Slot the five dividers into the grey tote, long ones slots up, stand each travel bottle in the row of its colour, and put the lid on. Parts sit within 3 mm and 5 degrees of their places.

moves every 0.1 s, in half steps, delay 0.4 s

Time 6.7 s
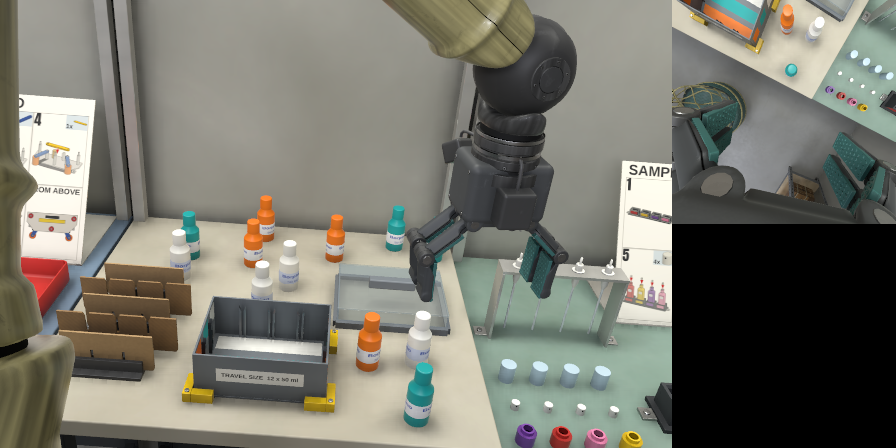C528 R541590384500600499599500514112e445469348

hold
B501500506
B505500521
R497500503 B510500538
R493500506 B513501550
B513501554
R498498499 B512501548
B509500535
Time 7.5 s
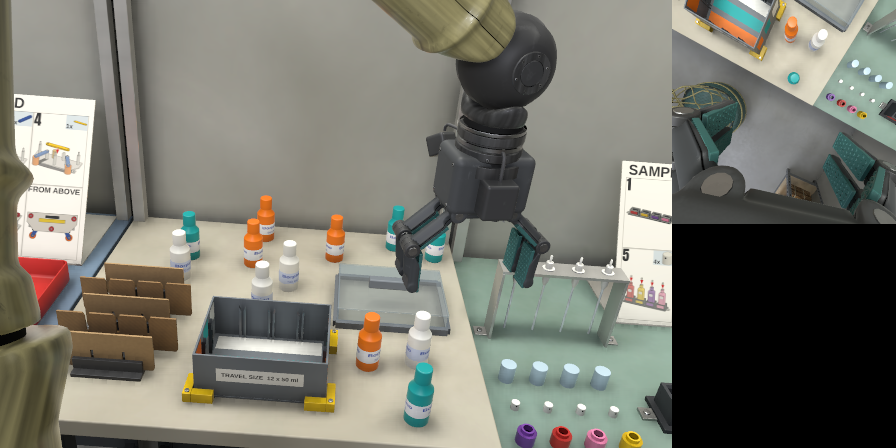C528 R536590390499600500598501519112e443469350

B504500517
R505500496
hold
hold
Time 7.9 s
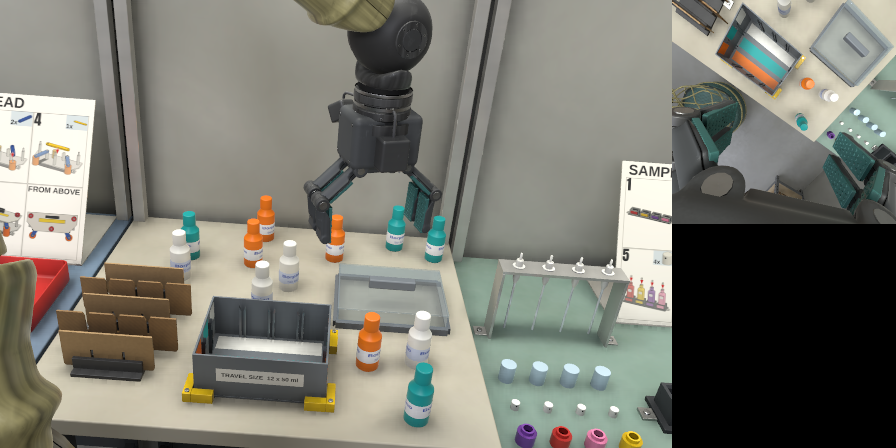C528 R512590414500600499594500533112e427469359

hold
hold
hold
hold
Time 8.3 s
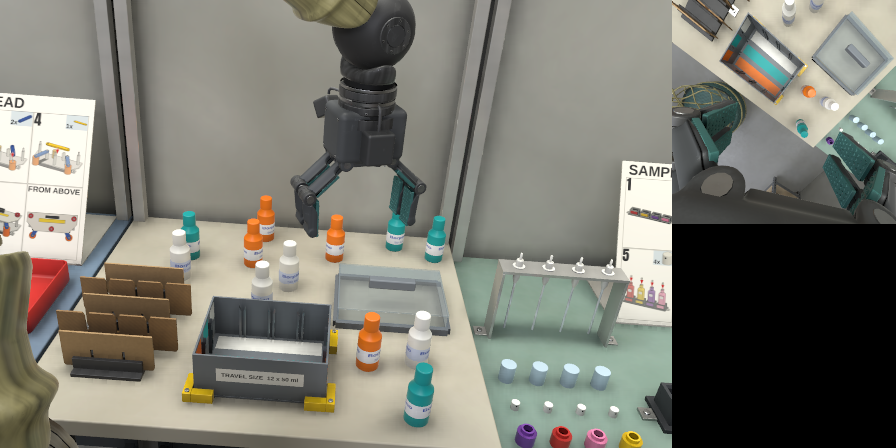C528 R510590416500600499594500535112e424469361

Re517488487
Re536478473
Re545474468
Re547474468
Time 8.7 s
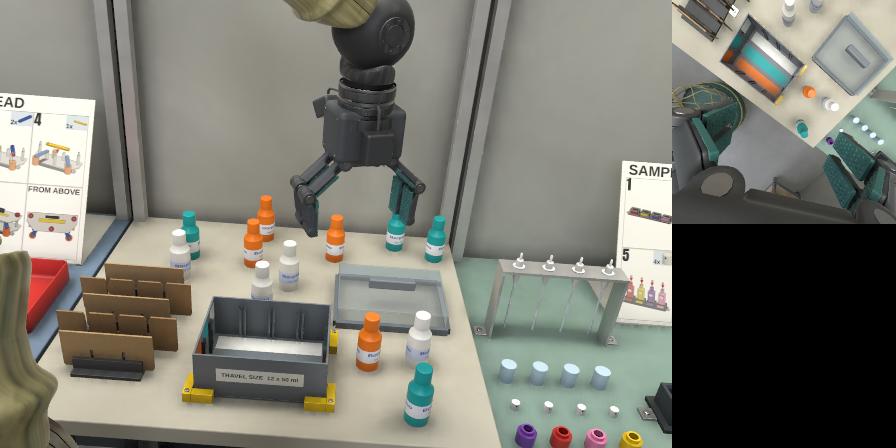C528 R510590416500600499594500535112e424469361

Re547476468
R498500499500500500460e544480471
R488504501500508500460e516492485
R474508505500518500460
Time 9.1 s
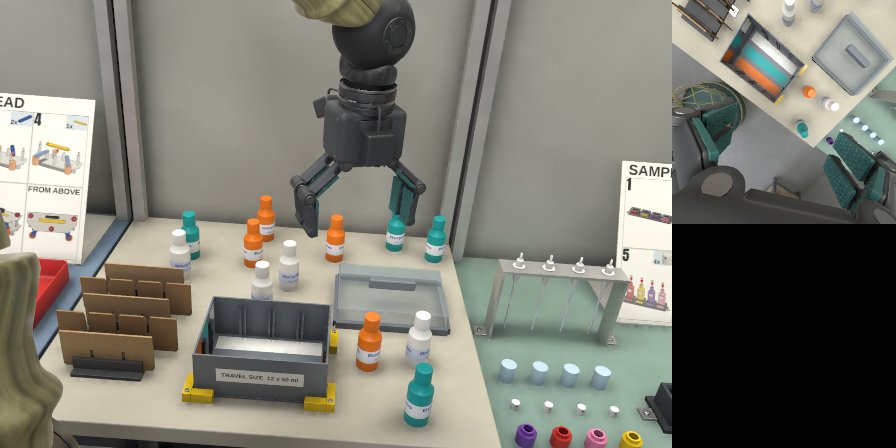C528 R510590416500600499594500535112e430465356

R459510510500526500460
R449512510500534500460
R446516509500536500460
R446516509500536500500
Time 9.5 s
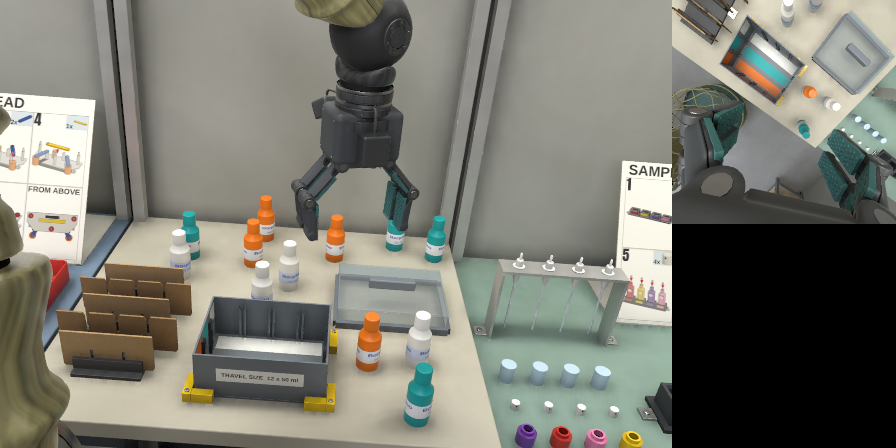C528 R508591416500600499595500531091e438461351

R447516511500536500500e434526515
R447514511500536500500e445522510
R446516509501536502500e453518503
R448516509501536502500e449522504
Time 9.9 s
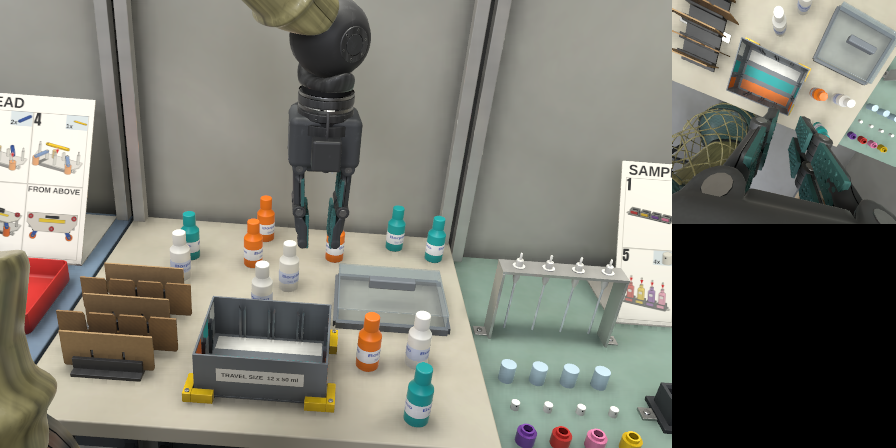C528 R499594418500600499600500509026e426465354

R449516510500538500500e447522505
R445514512500538500500e469508494
R447516511501536502500e492496486
R449516510502536501500e501490483
